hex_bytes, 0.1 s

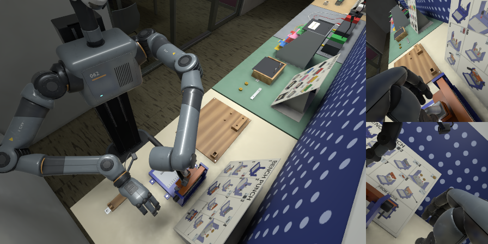R -90 742 154, 38 87 -33, 65 -50 -57, 34, tips 17 21 124, 26 72 125, 6 72 124, -13 40 67. L 38 713 290, -1 100 -8, -65 -7 -75, 28, tips 17 -25 123, 26 -69 125, 6 -69 124, -13 -40 66. Base. Camera 874, 3 80 59, 100 -4 0

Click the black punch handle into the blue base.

800800800800800800A5B80080080080080080080080080080080080080580983F83A82480FB5F800800800800800800800800800800800800800800800
